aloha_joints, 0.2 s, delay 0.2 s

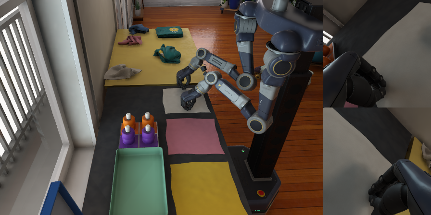R joints -83 36 119 119 0 -77 -56, 395 -213 15, 1 0 -100, 99 15 1, 0, tips 15 34 123, 22 45 124, 6 43 123, -10 40 61, -21 40 55. L joints -11 5 -34 107 -19 -80 35, 394 -9 15, 2 0 -100, -99 15 -2, 0, tips 15 -34 124, 24 -45 124, 6 -44 124, -9 -40 62, -21 -39 56. Torso joints 555. Base. Camera 591 1098 848, -4 -80 -60, -100 5 0
[-0.187, 0.080, -0.595, 1.868, -0.340, -1.391, 0.613, 0.00, 0.015, -0.034, 0.124, 0.024, -0.045, 0.124, 0.006, -0.044, 0.124, -0.009, -0.040, 0.062, -0.021, -0.039, 0.056, -1.451, 0.625, 2.070, 2.083, -0.005, -1.338, -0.977, 0.00, 0.015, 0.034, 0.123, 0.022, 0.045, 0.124, 0.006, 0.043, 0.123, -0.010, 0.040, 0.061, -0.021, 0.040, 0.055, 0.555, 0.000, 0.000, 0.000]

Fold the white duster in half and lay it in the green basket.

[-0.190, 0.086, -0.596, 1.879, -0.337, -1.408, 0.612, 0.00, 0.015, -0.041, 0.124, 0.024, -0.047, 0.124, 0.006, -0.046, 0.125, -0.009, -0.040, 0.066, -0.021, -0.039, 0.060, -1.444, 0.624, 2.054, 2.091, -0.012, -1.350, -0.969, 0.00, 0.016, 0.039, 0.122, 0.022, 0.043, 0.123, 0.006, 0.042, 0.123, -0.010, 0.041, 0.057, -0.021, 0.040, 0.052, 0.555, 0.000, 0.000, 0.000]
